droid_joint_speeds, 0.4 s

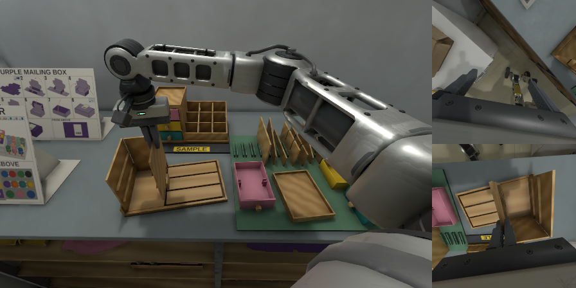R joints 90 20 -85 79 89 -96 -101, 502 -74 1041, 0 -1 -100, 34 94 -1, 4. L joints 105 67 -80 103 101 -111 38, 401 339 1158, 0 0 -100, 0 -100 0, 110. Torso joints 467. Base. Head -30 41. Camera 113 -42 1348, 65 -37 -66, -49 -87 0

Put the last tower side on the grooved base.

[-0.09, -0.01, -0.04, -0.02, -0.07, 0.08, -0.01, 1.00, 0.00, 0.00, 0.00, 0.00, 0.00, 0.00, 0.00, 0.00, 0.000, 0.000, 0.000, 0.000, 0.00, 0.00]
